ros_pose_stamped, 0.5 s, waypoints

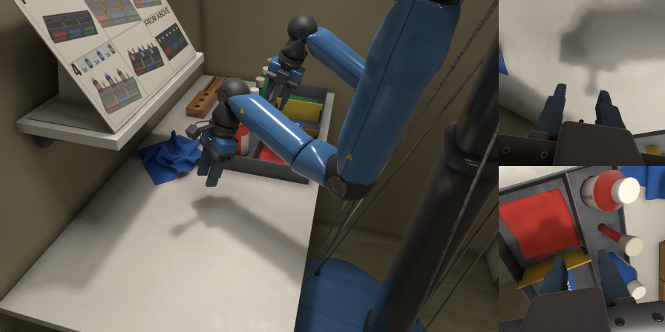R 379 -143 197, 25 3 -97, 97 5 25, 40. L 450 152 111, 20 27 -94, -80 60 0, 40. Base. Camera 96 777 704, 28 -74 -62, -92 -38 3
right_pose: {position: {x: 0.3794, y: -0.1427, z: 0.1965}, orientation: {x: 0.684, y: 0.719, z: 0.099, w: 0.081}}
right_gripper: {position: 0.0402}
left_pose: {position: {x: 0.4497, y: 0.1518, z: 0.1107}, orientation: {x: -0.441, y: 0.881, z: 0.079, w: 0.153}}
left_gripper: {position: 0.0396}
base: {forward: 0.0000, left: 0.0000, turn_left: 0.000}

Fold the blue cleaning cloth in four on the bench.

right_pose: {position: {x: 0.3798, y: -0.1428, z: 0.1963}, orientation: {x: 0.684, y: 0.719, z: 0.099, w: 0.081}}
left_pose: {position: {x: 0.6085, y: 0.1147, z: 0.0442}, orientation: {x: -0.382, y: 0.891, z: 0.095, w: 0.225}}
base: {forward: -0.0003, left: 0.0000, turn_left: 0.000}
